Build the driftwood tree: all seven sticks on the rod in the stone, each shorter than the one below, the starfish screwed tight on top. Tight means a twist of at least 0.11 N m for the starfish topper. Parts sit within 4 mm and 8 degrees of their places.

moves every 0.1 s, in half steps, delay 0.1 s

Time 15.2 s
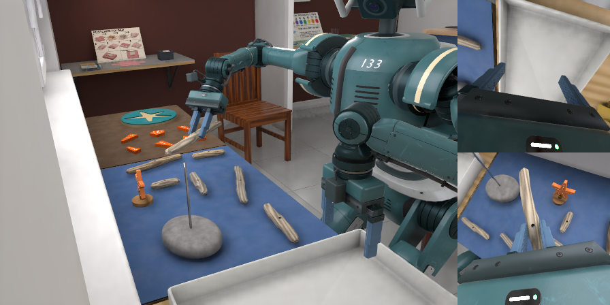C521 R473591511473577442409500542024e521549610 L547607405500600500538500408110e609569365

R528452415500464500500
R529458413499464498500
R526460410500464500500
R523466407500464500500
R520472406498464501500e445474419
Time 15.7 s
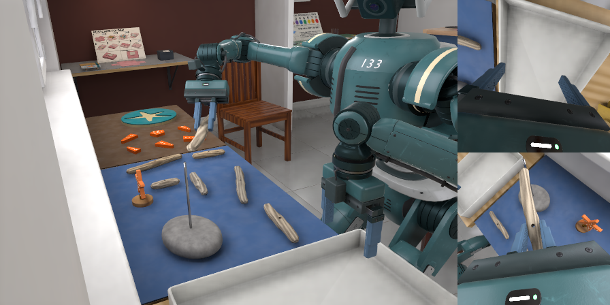C521 R479580488494577437400500510024e504543594 L547607405500600500538500408110e609569365

R515478406498464501500
R511482406498464501500
R508490403499464498500
R504498404499464498500
R501508417500468500500
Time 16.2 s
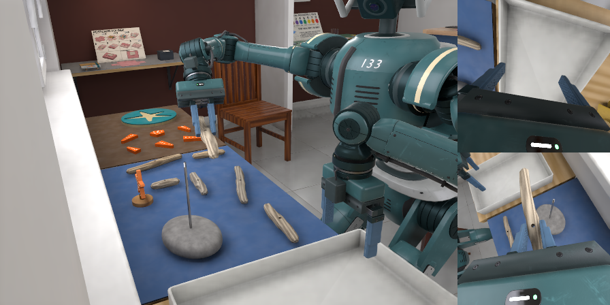C521 R482576462516577438403501476024e491541568 L547607405500600500538500408110e609569365

R497514434498474501500
R495516459498482501500
R497516477498490501500
R499510492500496500500
R499504498
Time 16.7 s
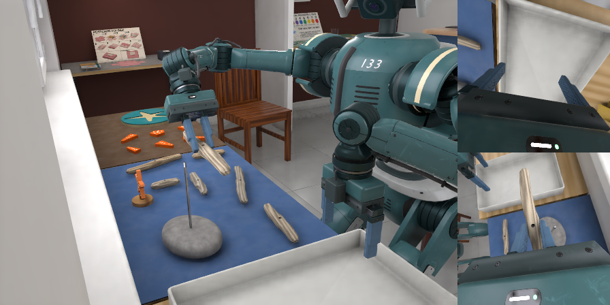C521 R481580452525577441408500461024e488544556 L547607405500600500538500408110e609569365

hold
R500500500
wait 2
R490500498
R478500494
R466502491
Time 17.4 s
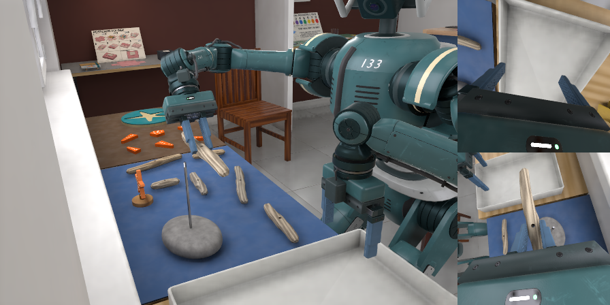C521 R479580451525577441408500461024e488544554 L547607405500600500538500408110e609569365

R458502490
R461504491
R471504493
R486506497
R495508498
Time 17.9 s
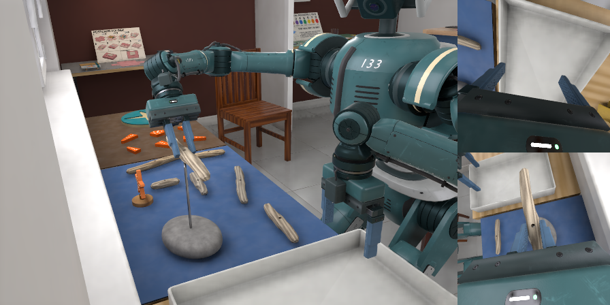C521 R470581449525577441408500461024e487546550 L547607405500600500538500408110e609569365

R497514499
R500518500
R501518502
R501516502
R500510500
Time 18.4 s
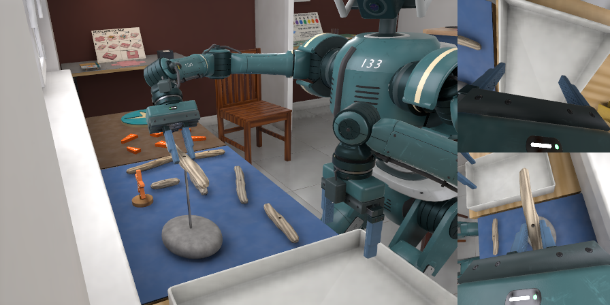C521 R470585449525577441408500461024e487548550 L547607405500600500538500408110e609569365

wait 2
R499504498
R499502498
R498502496
hold
R500502500
hold
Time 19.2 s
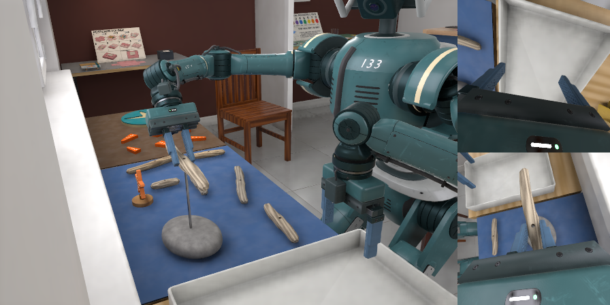C521 R470586449525577441408500461024e487548549 L547607405500600500538500408110e609569365

hold
hold
R500512500
R500528500e500504500
R500552500 Le500500500
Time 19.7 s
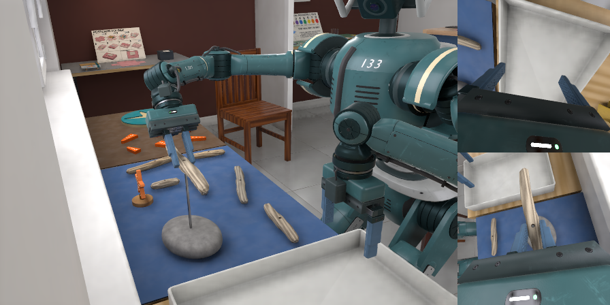C521 R470589449525577441408500461024e487549550 L547607405500600500538500408110e609570365

R500570500
R500582500
R498590501
R497588499
R498586501
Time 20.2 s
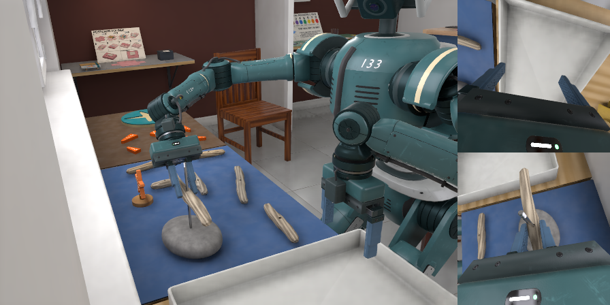C521 R470610449525577441408500461024e487559549 L547607405500600500538500408110e609569365

R499576498
R499562498
R499538498
R498518501
R498506501
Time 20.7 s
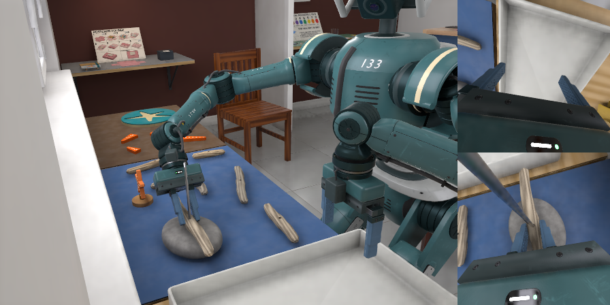C521 R470624449525577441408500461024e488566547 L547607405500600500538500408110e609569365

R497502499500500500519
hold
hold
hold
hold
